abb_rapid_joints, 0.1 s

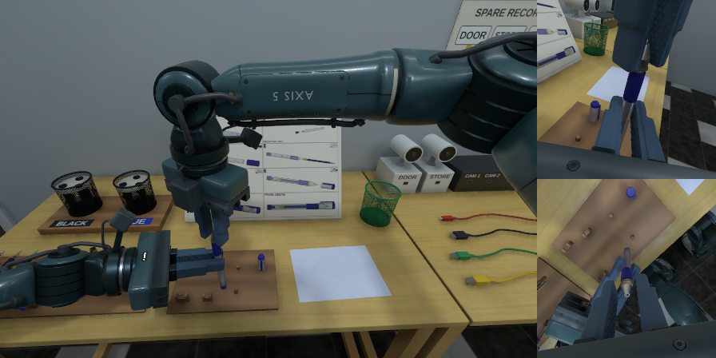R joints 113 3 -96 88 -67 86 -65, 392 71 168, 0 1 -100, -54 -84 0, 21. L joints 83 68 -107 125 8 17 -119, 391 75 107, 24 -95 -18, -97 -25 -1, 11. Torso joints 245. Base. Camera 119 -3 438, 84 -3 -54, -4 -100 0
T_ROB_R: MoveAbsJ [113.2,3.0,-95.8,87.6,-66.5,86.5,-64.7], vmax, fine, tool0;
T_ROB_R: g_MoveTo 21.1;
T_ROB_L: MoveAbsJ [82.7,68.0,-107.3,125.0,8.4,16.9,-119.4], vmax, fine, tool0;
T_ROB_L: g_MoveTo 10.9;
Set_torso [244.7];
Set_base [0.0,0.0,0.0];

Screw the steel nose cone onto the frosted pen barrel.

T_ROB_R: MoveAbsJ [110.4,3.1,-92.6,87.4,-69.4,89.2,-93.1], vmax, fine, tool0;
T_ROB_L: MoveAbsJ [82.6,68.0,-107.3,125.0,8.4,16.9,-119.5], vmax, fine, tool0;
T_ROB_L: g_MoveTo 0.0;
